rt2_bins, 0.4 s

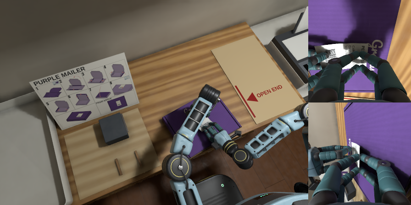R 462 -5 73, 84 12 -53, -53 -8 -85, 0, tips 19 -6 130, 19 6 130, -19 4 130, -19 -7 130. L 544 6 72, 0 0 -100, 99 14 0, 0, tips 19 6 130, 19 -7 131, -19 -7 130, -19 6 130. Base. Camera 316 328 1030, 35 -14 -93, -37 -93 0

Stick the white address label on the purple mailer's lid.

0 128 128 128 128 128 128 255 128 128 128 128 128 128 128 128 128 128 128 128 128 128 119 128 128 128 255 128 127 127 128 130 127 128 130 127 128 126 127 128 128 128
